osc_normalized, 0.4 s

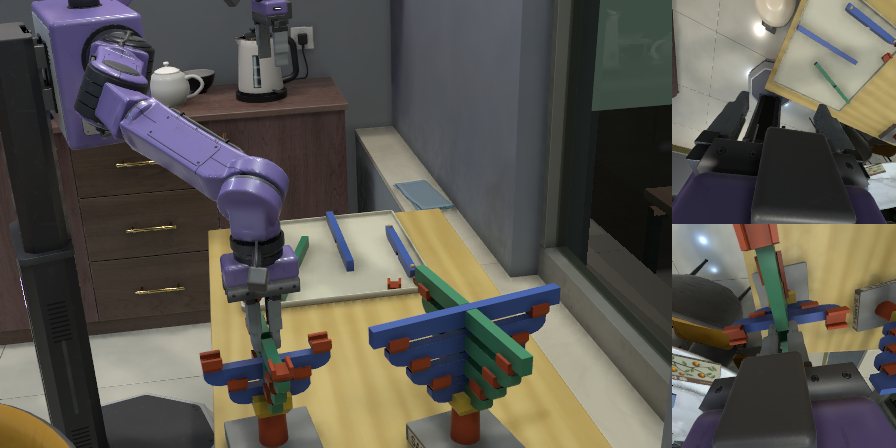R 107 -837 195, 0 0 -100, 99 -15 0, 15. L 421 -53 402, 0 0 -100, 0 -100 0, 94. Base. Camera -189 -1789 772, 36 85 -39, 91 -41 -4

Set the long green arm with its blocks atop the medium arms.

[-0.001, -0.002, 0.004, 0.000, 0.000, 0.000, 0.27, 0.000, 0.000, 0.000, 0.000, 0.000, 0.000, -1.00, 0.000, 0.000, 0.000]
